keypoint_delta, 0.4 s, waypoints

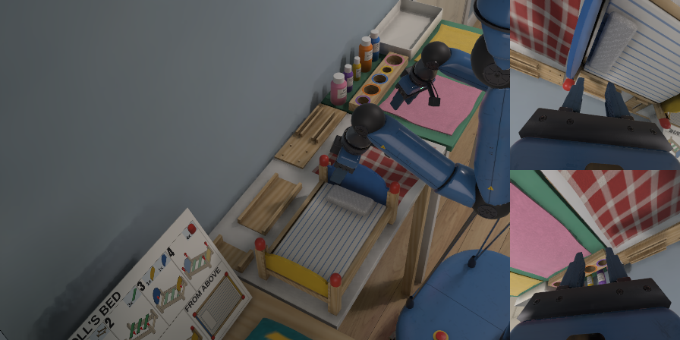R 329 1194 1385, -28 92 29, -84 -9 -53, 40. L 114 1131 1062, -25 94 22, -35 12 -93, 40. Base. Camera 1312, -6 72 69, 100 9 0

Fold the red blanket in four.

R477511498539514461523511507 L533440530492498514448470525 B500500500
